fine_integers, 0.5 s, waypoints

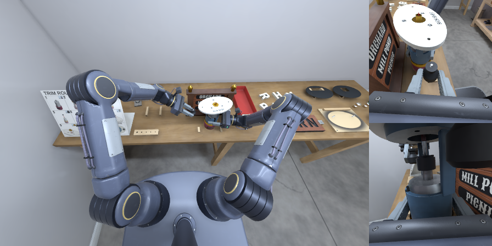R 504 -198 88, 24 97 -4, 97 -24 0, 77. L 490 -71 165, -16 -81 -57, -98 20 0, 30. Base. Head -3 56. Camera 46 -6 728, 55 -3 -83, -6 -100 0
50395,-19784,8777,-14252,-11063,-13629,7712,48998,-7140,16507,14420,-17674,7648,3027,0,0,0,-561,9825

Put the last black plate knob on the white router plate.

50322,-19673,8500,-13186,-11768,-12780,6726,48964,-7116,16516,14420,-17665,7656,48,0,0,1,-565,9821
